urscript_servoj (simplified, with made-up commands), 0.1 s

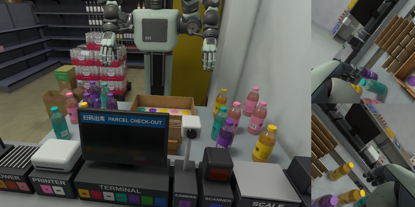R joints 153 22 38 126 43 2 2, 472 -143 254, 0 0 -100, 100 0 0, 81, tips 13 -10 103, 18 89 104, 3 90 105, -11 90 102. L joints 161 -14 -31 139 -33 7 -12, 421 259 233, 0 0 -100, -100 0 0, 81, tips 13 10 103, 18 -89 104, 3 -89 105, -11 -90 102. Torso joints 622. Base. Camera 1199 130 468, -86 -10 -49, -12 99 0
right: servoj([2.6685, 0.3850, 0.6630, 2.2005, 0.7528, 0.0330, 0.0322])
right: rq_move(0)
right: set_thumb([0.013, -0.010, 0.103])
right: set_index([0.018, 0.089, 0.104])
right: set_middle([0.003, 0.090, 0.105])
right: set_ring([-0.011, 0.090, 0.102])
left: servoj([2.8073, -0.2516, -0.5338, 2.4203, -0.5782, 0.1289, -0.2086])
left: rq_move(0)
left: set_thumb([0.013, 0.010, 0.103])
left: set_index([0.018, -0.089, 0.104])
left: set_middle([0.003, -0.089, 0.105])
left: set_ring([-0.011, -0.090, 0.102])
set_torso([0.622])
set_base([0.000, 0.000, 0.0000])

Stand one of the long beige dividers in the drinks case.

left: servoj([2.7856, -0.2663, -0.5106, 2.4126, -0.5722, 0.1514, -0.1793])
left: rq_move(11)
left: set_thumb([0.013, 0.004, 0.104])
left: set_index([0.018, -0.083, 0.105])
left: set_middle([0.003, -0.082, 0.105])
left: set_ring([-0.011, -0.083, 0.102])
